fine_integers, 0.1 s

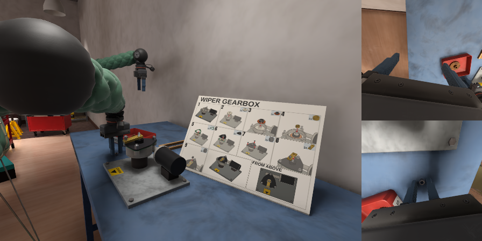R 593 -148 881, 0 -1 -100, -94 -35 0, 24. L 809 276 1123, 0 0 -100, 0 -100 0, 110. Camera 518 -903 1183, 44 87 -22, 90 -44 3
59305,-14804,88097,25753,-17890,8,2414,80917,27584,112331,-31409,-4,30,11000

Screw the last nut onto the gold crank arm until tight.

59307,-14871,87459,25756,-17898,21,2414,80922,27572,112325,-31406,-5,13,11000
